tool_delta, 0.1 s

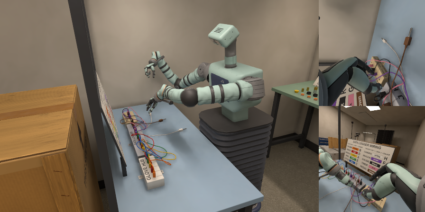R -80 406 1467, 19 77 -61, -83 -21 -52, 16, tips 12 20 104, 12 60 106, 5 36 62. L -101 585 1271, -52 84 -18, 39 3 -92, 17, tips 13 -19 104, 13 -60 105, 5 -37 62. Base. Camera 1535, -2 40 92, 100 5 0

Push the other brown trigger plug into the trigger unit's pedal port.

R500500500500500500501t500500500i500500500m500500500 L552479490495522493499t500500500i500500500m500500500 B500500500
